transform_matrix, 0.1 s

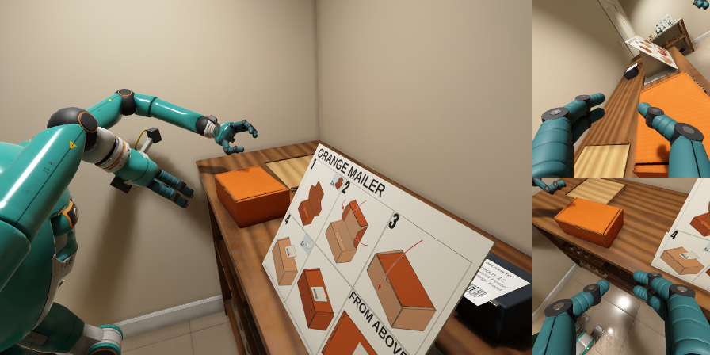R 443 -200 1048, 55 38 -74, 57 -82 0, 32, tips 0 -25 145, 12 24 147, -12 24 147. L 660 184 1032, 46 -89 -7, -71 -32 -63, 45, tips 0 32 145, 12 -31 147, -12 -31 147. Base. Camera 485 -886 1333, 19 91 -37, 97 -24 -8
right matrix: 0.612 0.570 0.548 0.443 0.421 -0.822 0.384 -0.200 0.669 -0.005 -0.743 1.048; gripper: 0.032; thumb: 0.000 -0.025 0.145; index: 0.012 0.024 0.147; middle: -0.012 0.024 0.147
left matrix: -0.537 -0.708 0.458 0.660 -0.339 -0.316 -0.886 0.184 0.772 -0.631 -0.071 1.032; gripper: 0.045; thumb: 0.000 0.032 0.145; index: 0.012 -0.031 0.147; middle: -0.012 -0.031 0.147
base: 0.000 0.000 0.000

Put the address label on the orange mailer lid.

right matrix: 0.613 0.570 0.548 0.443 0.421 -0.822 0.384 -0.200 0.669 -0.005 -0.743 1.048; gripper: 0.033; index: 0.012 0.025 0.147; middle: -0.012 0.024 0.146
left matrix: -0.537 -0.708 0.458 0.660 -0.339 -0.316 -0.886 0.184 0.772 -0.632 -0.070 1.032
base: 0.002 -0.001 -0.002
